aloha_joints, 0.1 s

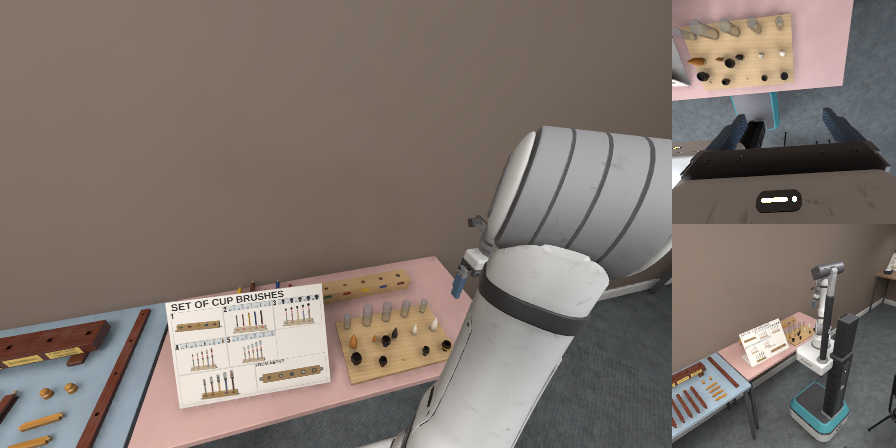R joints 46 11 114 0 56 -46, 363 -318 322, 0 1 -100, 1 -100 -1, 110. Torso joints 549. Base. Camera 4 124 820, 81 -18 -56, -22 -98 -1
[0.797, 0.192, 1.983, 0.003, 0.969, -0.807, 1.00, 0.549, 0.000, 0.000, 0.000]

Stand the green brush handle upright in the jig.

[0.805, 0.192, 1.982, 0.005, 0.970, -0.808, 1.00, 0.549, 0.006, -0.001, 0.043]
